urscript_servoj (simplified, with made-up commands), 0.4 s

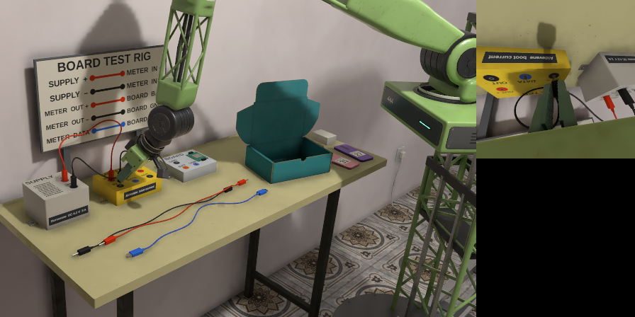R joints -4 63 108 41 -30 -8, 936 -19 866, 52 -29 -80, 51 86 2, 10. Torso joints 857. Base. Camera 879 1272 1502, -18 -90 -40, -98 16 8
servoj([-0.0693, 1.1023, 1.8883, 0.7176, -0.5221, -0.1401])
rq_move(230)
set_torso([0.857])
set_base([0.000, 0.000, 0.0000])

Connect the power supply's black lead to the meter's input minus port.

servoj([-0.0693, 1.1125, 1.8833, 0.7129, -0.5249, -0.1341])
rq_move(254)
